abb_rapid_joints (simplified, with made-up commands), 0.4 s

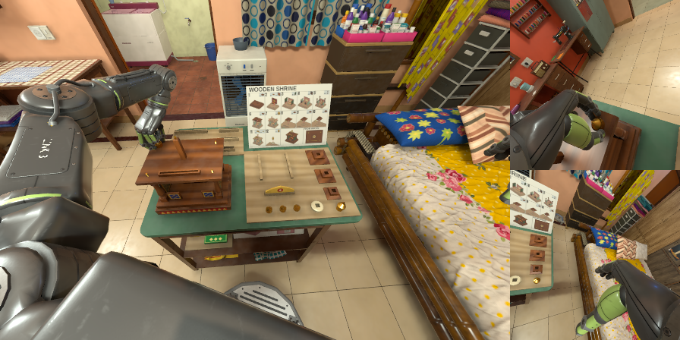R joints 102 73 -66 124 -102 101 -119, 410 -320 1182, 0 0 -100, 96 -26 0, 96, tips 15 -12 123, 21 106 124, 4 106 125, -13 107 122, -28 104 102. L joints 97 49 -114 51 93 -114 160, 454 519 982, 0 0 -100, 95 -30 0, 24, tips 15 -27 124, 24 -66 125, 7 -66 125, -10 -40 66, -22 -39 59. Torso joints 453. Base. Head 18 50. Camera 96 24 1417, 61 20 -77, 31 -95 0
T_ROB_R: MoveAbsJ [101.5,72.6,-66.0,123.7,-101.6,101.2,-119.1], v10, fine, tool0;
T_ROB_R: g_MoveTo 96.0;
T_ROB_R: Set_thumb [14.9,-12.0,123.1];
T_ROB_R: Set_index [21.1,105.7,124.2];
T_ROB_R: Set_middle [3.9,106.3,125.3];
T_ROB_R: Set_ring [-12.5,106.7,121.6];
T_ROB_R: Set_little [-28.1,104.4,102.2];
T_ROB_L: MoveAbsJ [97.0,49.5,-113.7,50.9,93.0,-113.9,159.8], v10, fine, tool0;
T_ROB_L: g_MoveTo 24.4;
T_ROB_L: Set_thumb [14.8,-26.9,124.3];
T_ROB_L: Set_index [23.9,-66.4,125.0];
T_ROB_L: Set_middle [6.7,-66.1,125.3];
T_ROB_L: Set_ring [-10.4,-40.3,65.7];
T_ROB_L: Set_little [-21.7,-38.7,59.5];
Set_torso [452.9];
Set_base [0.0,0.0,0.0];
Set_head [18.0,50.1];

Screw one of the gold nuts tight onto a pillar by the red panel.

T_ROB_L: MoveAbsJ [97.1,49.5,-113.7,51.0,93.0,-113.9,159.9], v10, fine, tool0;
T_ROB_L: g_MoveTo 2.4;
T_ROB_L: Set_thumb [16.9,-47.1,118.3];
T_ROB_L: Set_index [22.7,-59.4,122.9];
T_ROB_L: Set_middle [5.4,-58.7,122.1];
T_ROB_L: Set_ring [-10.4,-40.3,62.7];
T_ROB_L: Set_little [-20.5,-39.7,56.3];
Set_base [0.1,-0.2,0.0];
